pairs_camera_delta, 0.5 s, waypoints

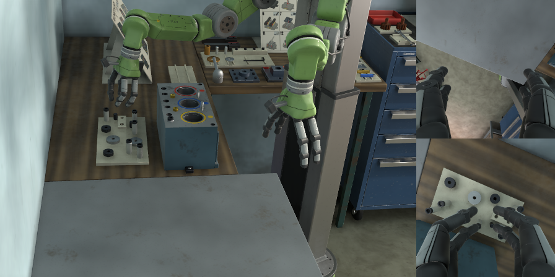R -283 -124 1913, -26 89 37, -53 -46 72, 26, tips 18 -21 146, 18 21 146, -18 21 147, -18 -21 147. L 196 16 1422, -6 86 51, -52 -46 72, 126, tips 18 74 147, 18 -74 147, -18 -74 147, -18 74 147. Base. Camera 1017, 6 -86 -51

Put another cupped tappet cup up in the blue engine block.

R: position x=-75 y=+7 z=+84 rotation rx=+0.1 ry=+0.1 rz=+0.5 grip=-1 thumb thumb_x=+0 thumb_y=+1 thumb_z=+0 index index_x=+0 index_y=+0 index_z=+0 middle middle_x=+0 middle_y=+0 middle_z=+0 ring ring_x=+0 ring_y=-1 ring_z=+0 | L: position x=+0 y=+0 z=+0 | base forward=+0 left=+0 turn_left=+0.0
